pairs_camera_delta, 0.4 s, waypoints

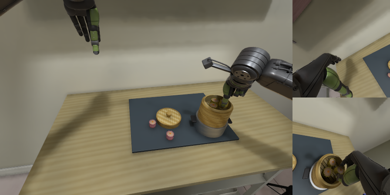R 304 15 550, 1 80 60, 54 -51 67, 11, tips 15 30 124, 15 65 125, 6 45 63, -11 42 56, -22 42 51. L -150 -161 424, 0 80 60, 26 58 -77, 96, tips 15 12 123, 21 -106 124, 4 -106 125, -13 -107 122, -28 -104 102. Base. Camera 517, 0 -80 -61

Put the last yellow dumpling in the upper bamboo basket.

R: position x=+0 y=+18 z=+13 rotation rx=+0.1 ry=+0.0 rz=+0.0 grip=-11 thumb thumb_x=+0 thumb_y=+3 thumb_z=-1 index index_x=+1 index_y=-3 index_z=-1 middle middle_x=+0 middle_y=+0 middle_z=+0 ring ring_x=+0 ring_y=+0 ring_z=+0 little little_x=+0 little_y=+0 little_z=+0 | L: position x=+0 y=+0 z=+0 | base forward=+0 left=+0 turn_left=+0.0
